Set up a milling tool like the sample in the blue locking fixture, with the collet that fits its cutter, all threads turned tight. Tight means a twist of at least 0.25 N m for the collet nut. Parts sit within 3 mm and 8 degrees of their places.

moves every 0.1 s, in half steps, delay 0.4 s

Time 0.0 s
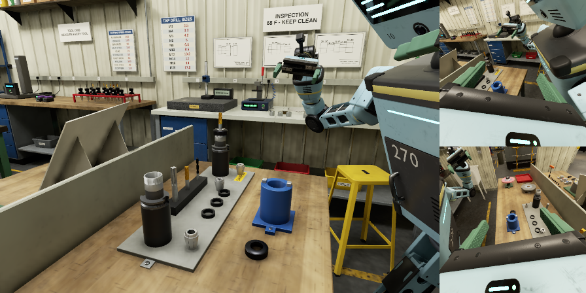C517 R558505464459533415409486538110e611552540 L577497351495515599593536499110e593563277

hold
L487508504499496498500
L465518510497492495494
L439530516496486491500
L417542522495480489495
L408550525494476487500
L404552527493476486496
L401552526493476486500
L401552526491474486495
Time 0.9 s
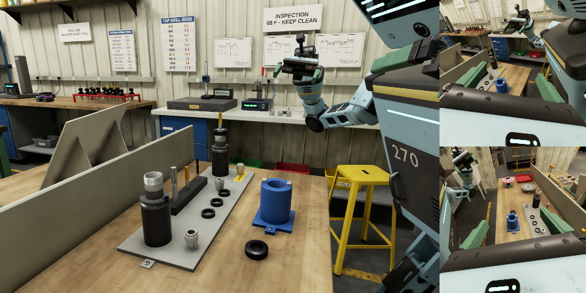C517 R558505464459533415409486538110e611552540 L567502354488518598595531506099e593564277

L403552525491474486500e476500519
L403550525494474487496
L401550526494474487500
L401552526493474486496
L403552525493474486500
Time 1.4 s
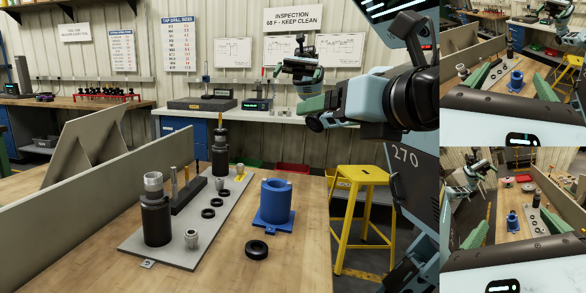C517 R558505464459533415409486538110e611552540 L541516361470527592595520525090e591564278

L405552524492474488496
L405550524492474488500
L403550525493474486496
L403552525493474486500
L405552524494476487496
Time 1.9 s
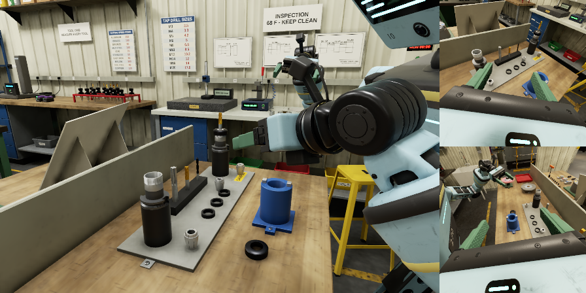C517 R558505464459533415409486538110e611552540 L514530368454537581588510546078e582564286

L407550523492476488500
L407550523491474486500
L421542521495478489500
L441530515496484493500
L464518509497490495500
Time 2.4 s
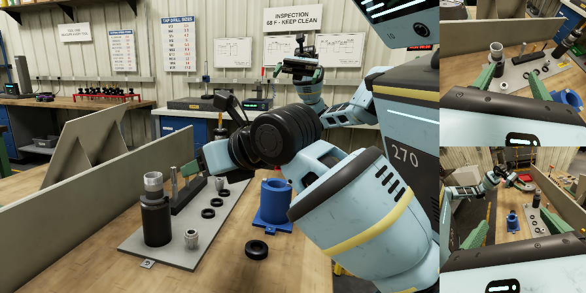C517 R558505464459533415409486538110e611552540 L488544374443548567577503564070e571563299

L486506503499494498497
hold
hold
hold
hold
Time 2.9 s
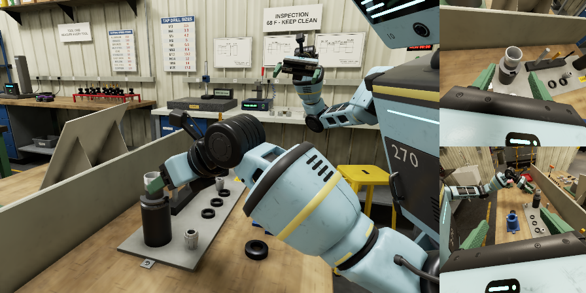C517 R558505464459533415409486538110e611552540 L471553378439556556567500574068e563559311

L486500511
L470504521500500500495
L468512527
L474520524500500500493
L475522521
L477524520500500500497
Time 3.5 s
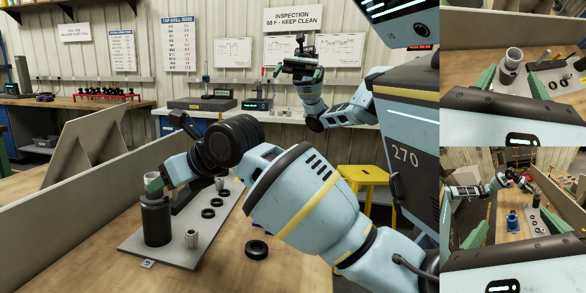C517 R558505464459533415409486538110e611552540 L470553379438556555566500575067e563558313

L479524521
L482520518
L489510510
hold
L500500500
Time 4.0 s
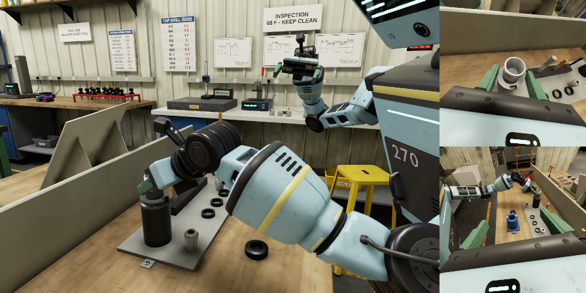C517 R558505464459533415409486538110e611552540 L462558385438556555566500575057e559557321

L500500500500500500460
L500500500500500500460
L500500500500500500460
L500500500500500500461
hold
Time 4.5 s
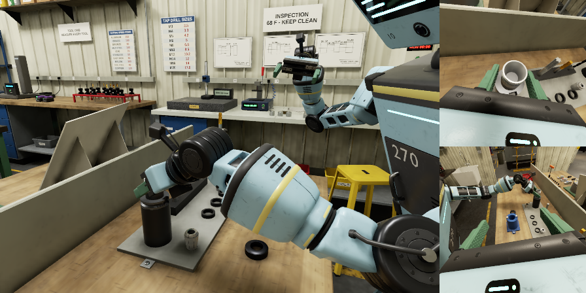C517 R558505464459533415409486538110e611552540 L460560388438556555566500575057e559556324

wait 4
L500476500
L500450500e490480507
L498412501
L503390501
L504384500
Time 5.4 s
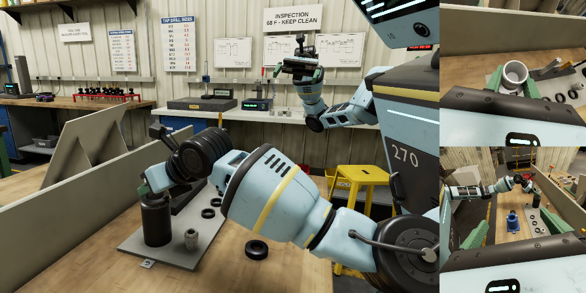C517 R558505464459533415409486538110e611552540 L460560388438556555566500575039e559556324

L508392503
L526416507
L550438516
L576468523
L594486528
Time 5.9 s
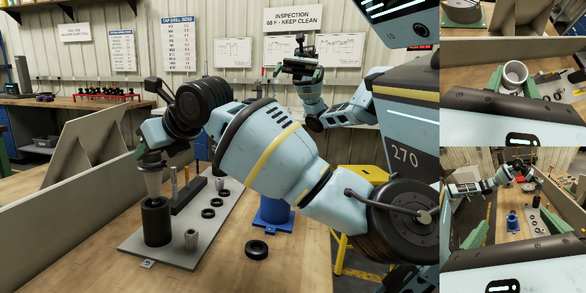C517 R558505464459533415409486538110e611552540 L460537388438556555566500575039e555545326

L599496530e514542482
L600496531
L601496533
L603496532
L602498531
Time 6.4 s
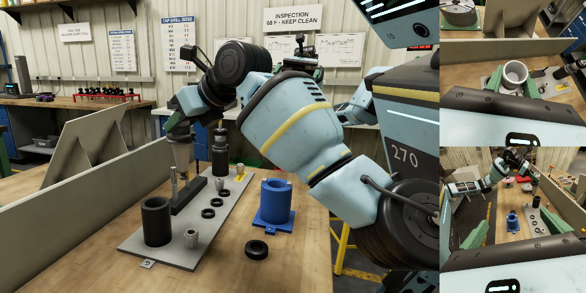C517 R558505464459533415409486538110e611552540 L478526393438556555566500575039e555543322

L602498531501500502500
L600498531
L601498533500500500500
L595500531
L586506527
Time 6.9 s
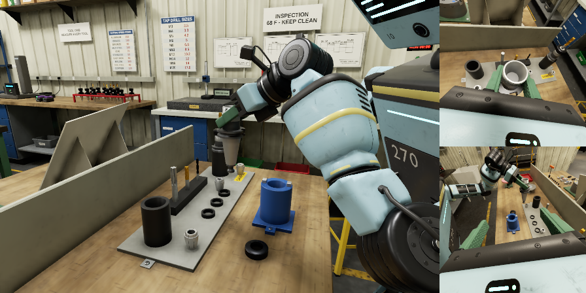C517 R558505464459533415409486538110e611552540 L506526402438556555567500575039e557550320

L558520518e500500500
L529530510e504504485
L510522502e504508489
Le501504497
L502496499
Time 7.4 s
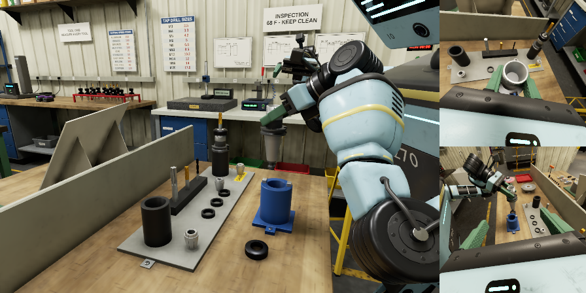C517 R558505464459533415409486538110e611552540 L530528410438556555567500575039e556551325

hold
L502498499
L502512499501498502500
L502530499
L504548500
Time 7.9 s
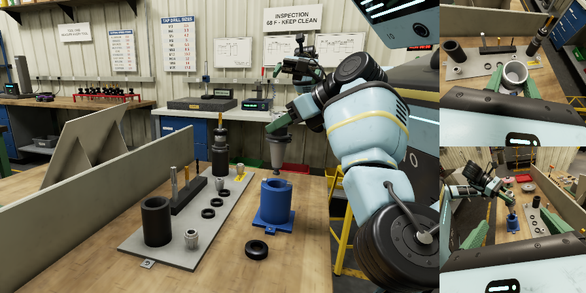C517 R558505464459533415409486538110e611552540 L532532411438556555567500575039e557552323

L504558500
L504564500
L504562498
L504550498
L504534498
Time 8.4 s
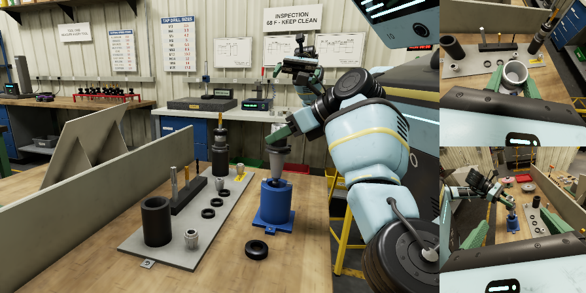C517 R558505464459533415409486538110e611552540 L533541411437555555566500575039e559557322

L502516499
hold
hold
hold
hold
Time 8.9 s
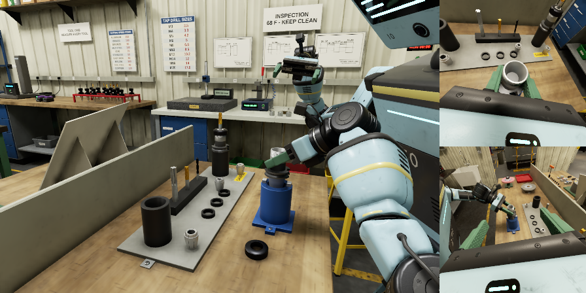C517 R558505464459533415409486538110e611552540 L533555411438556555566500575039e566567317

hold
L503494501
hold
L502494499
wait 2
L504506498
L504516498
L504518498
L501514497
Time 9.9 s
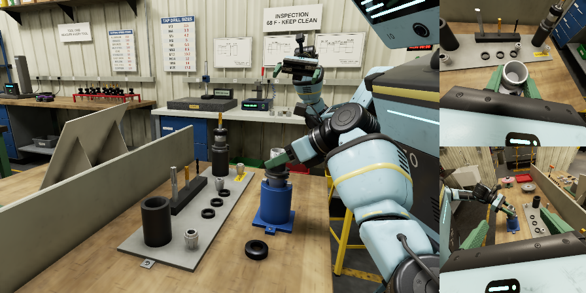C517 R558505464459533415409486538110e611552540 L533555411438556555566500575039e566567317

L501512497
L502512499
L502506499
hold
hold
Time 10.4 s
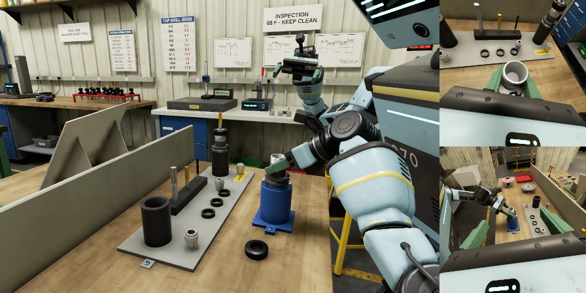C517 R558505464459533415409486538110e611552540 L533559411438556555566500575039e568570316

L500500500500500500523
hold
hold
hold
hold
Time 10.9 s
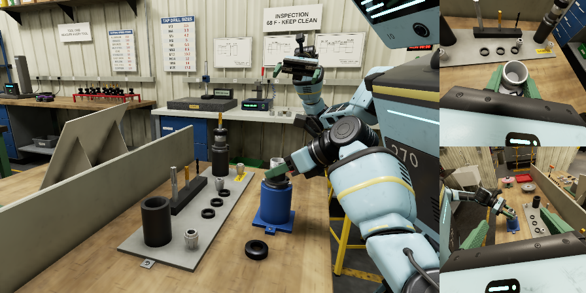C517 R558505464459533415409486538110e611552540 L533561411438556555566500575039e569571315

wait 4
L500502500
hold
hold
hold
R478500491501506497493 L500476500
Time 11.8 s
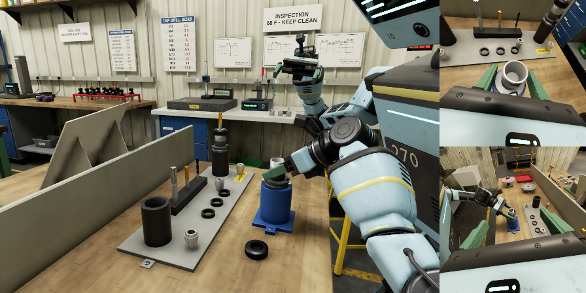C517 R558505464459533415409486538110e611552540 L533561411438556555566500575062e569571315

R452500483502514495479 L499450498500498500500
R433500477502520495500e487450511 L498432496
R421502474501522493485e454468493 L496426493498498501500
R410504470501526493500e430482479 L491434473497494499500
R401510466502530490484e415488468 L485454441499490498500
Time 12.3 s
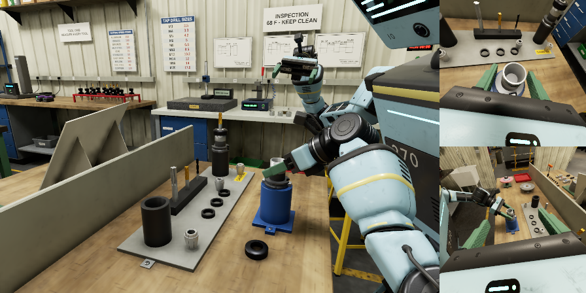C517 R555505463457534416410487541096e611550541 L533558411438556555566500575062e568570316

R402524463502534490500 L480470414500488500500
R405536464502534490494 L477474398500488500500
R417548471504534489500 L477476393499488498500
R430560480503536488500 L475478394499486498500
R444572485502536490500 L475478394500486500500
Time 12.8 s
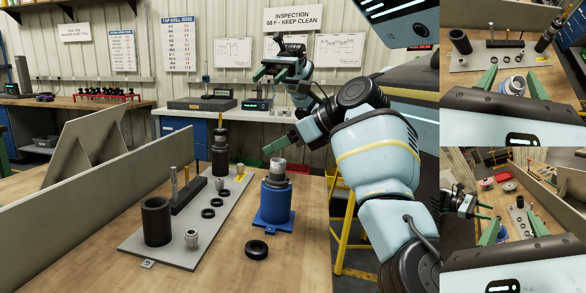C517 R531507455442540429421493561059e598542538 L531542402435556551561500579062e562560316

R457582490502534490500 L475478394500486500500
R470592493504534489500 L477478393499486498500
R477602498504534489500 L475478394499486498500
R481606498502532490500 L479480410500488500500
R485608501502530490500 L485486432500492500500
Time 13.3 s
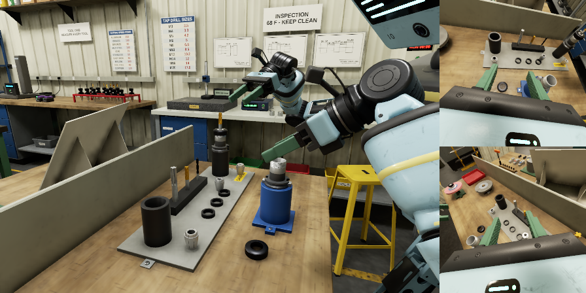C517 R512523449427548451444498583054e584544528 L524536373429556542551500586062e571557295

R487608502504530489500 L491492458
R489604501504528489500 L497496484498498501500
R491590500503524492500 L499500498
R494568501502520495500
R496540502501512497500
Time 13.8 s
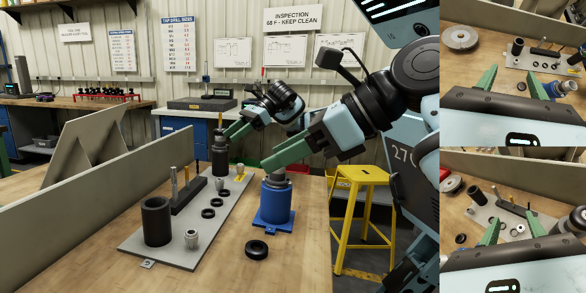C517 R506551448421556476471500596054e582556522 L519531349426557535542500591062e582553280

R498514501501504497500
R500502500
R500500500
hold
R495512498
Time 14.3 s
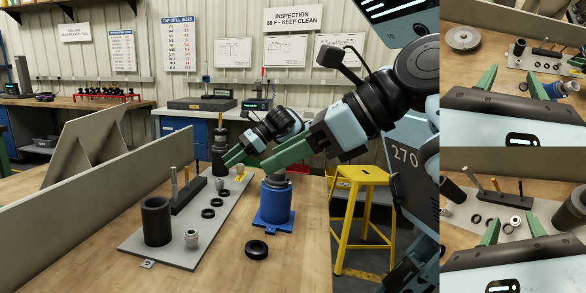C517 R504570449421561491488500599054e582566516 L519530348425557534541500591062e583552278

R486528498500500500497
R479542497
R477548498500500500496
R479546499
R486540498e505508497
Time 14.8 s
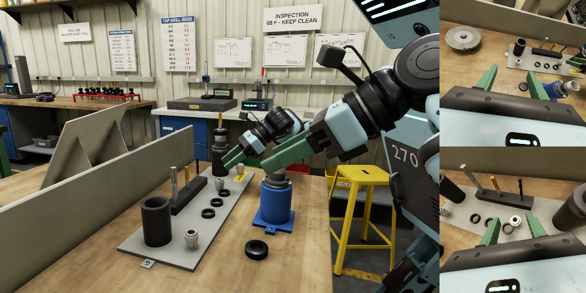C517 R503572448422561490488500599054e582566516 L519530348425557534541500591062e583552279

R492524497
R496510500
R500502500
R500500500500500500460
R500500500500500500460
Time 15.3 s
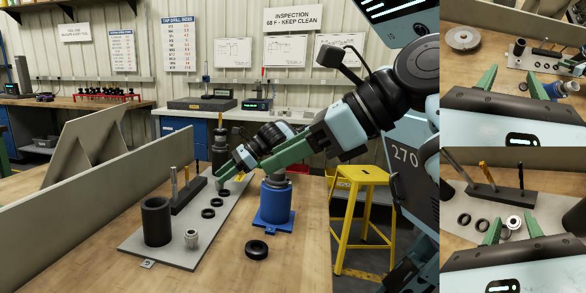C517 R498583448422561491488500599047e583570514 L519530348425557534541500591062e583552279

R500500500500500500460
R500500500500500500467
hold
hold
hold
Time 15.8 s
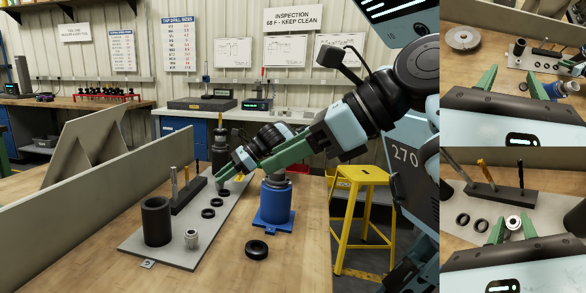C517 R497584448422561491488500599031e584570514 L519530348425557534541500591062e583552279

hold
R500474500
R502446499
R508418489500498500500
R517402481500494500500
R524394473501492502500
R528398466500490500500
R535404458500490500500
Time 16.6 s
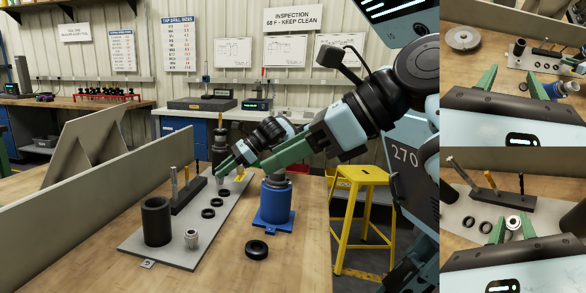C517 R498576448422562491488500599031e582568514 L519530348425557534541500591062e583552278

R543408450500490500500
R553424439500488500500e457456466
R560440431500488500500e458440474
R568462425500488500500e462430476
R572480420500488500500e465426475
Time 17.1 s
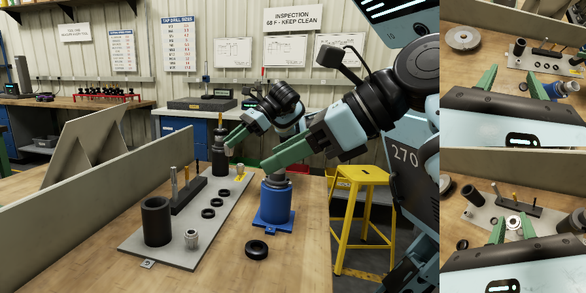C517 R506549438422561484480500598031e572558509 L519530348425557534541500591062e583552279

R573492418498488501500e466426467
R571500423499490498500e470430461 Le501496497
R554512442499492498500e479460466
R533516464500494500500e489480478
R516516483e496494491
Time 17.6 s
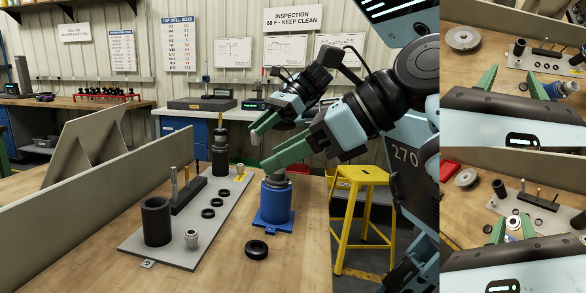C517 R524537419424561476469499595031e560542501 L519530348425557534541500591062e583552278

Re499496498
hold
R498500501
hold
hold
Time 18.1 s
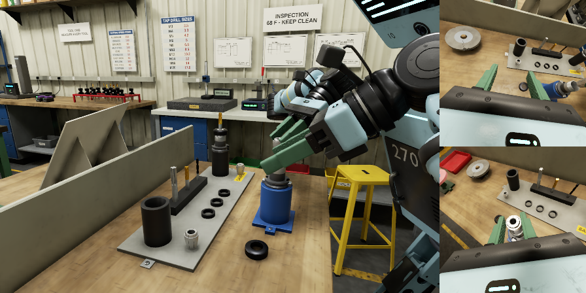C517 R535540407426561472464500593031e555531493 L519530348425557534541500591062e583552278

R500514500
R500530500
R500536500
R500536500
R500532500
R502524499
R502512499
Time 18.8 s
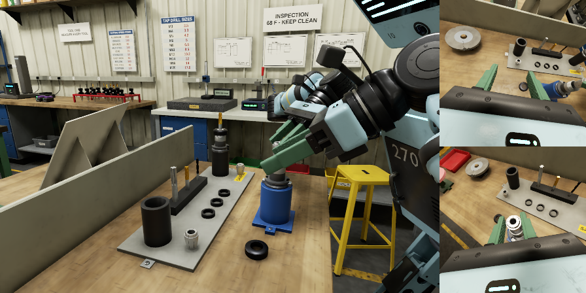C517 R534544407426561472464500593031e556534494 L519530348425557534541500591062e583552278

hold
hold
R500502500500500500515
hold
hold
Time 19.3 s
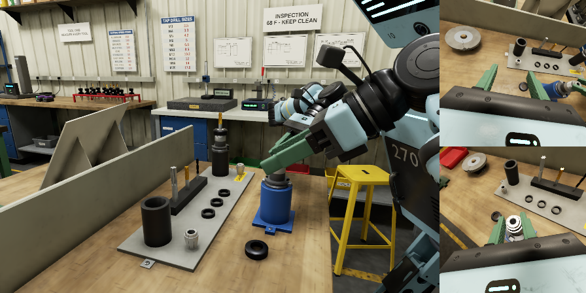C517 R534551407426561471464500593031e557538495 L519530348425557534541500591062e583552278

hold
hold
hold
hold
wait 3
R498478501
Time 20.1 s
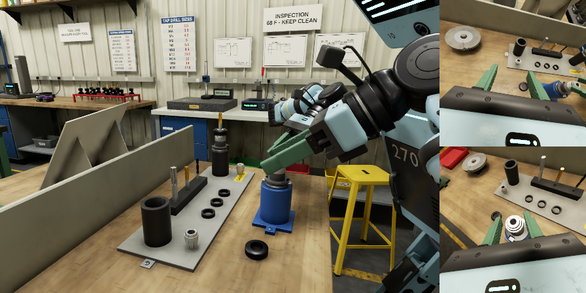C517 R534551407426561471464500593046e557539495 L519530348425557534541500591062e583552278

R493458504500502500500
R474458515500504500500
R453470527500508500500
R428484539500512500500e512488534
R413496549501512502497e517494540
R407502552499512503500e518502538
R407504552499514503496
